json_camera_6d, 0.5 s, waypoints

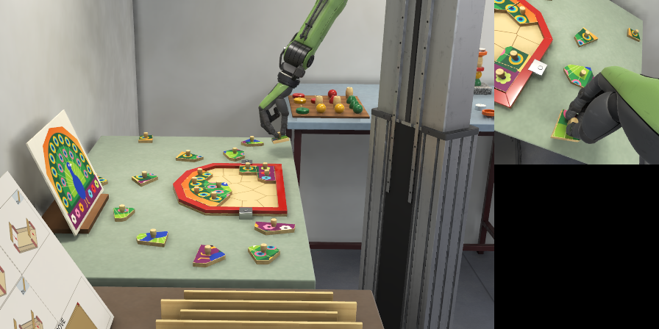R 89 -94 1887, 24 95 20, -96 21 18, 4, tips 15 36 124, 24 54 126, 6 56 125, -10 42 58. Base. Camera 1404, 1 -94 -34
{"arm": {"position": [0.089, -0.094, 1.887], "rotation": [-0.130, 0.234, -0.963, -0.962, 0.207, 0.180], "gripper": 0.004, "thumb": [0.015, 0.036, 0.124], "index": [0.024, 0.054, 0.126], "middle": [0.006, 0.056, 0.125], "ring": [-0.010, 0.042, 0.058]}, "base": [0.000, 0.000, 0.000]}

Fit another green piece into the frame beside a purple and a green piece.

{"arm": {"position": [0.089, -0.094, 1.887], "rotation": [-0.129, 0.234, -0.964, -0.962, 0.206, 0.179], "gripper": 0.000, "thumb": [0.016, 0.043, 0.122], "index": [0.023, 0.050, 0.124], "middle": [0.006, 0.052, 0.124], "ring": [-0.010, 0.042, 0.058]}, "base": [0.000, 0.000, 0.095]}
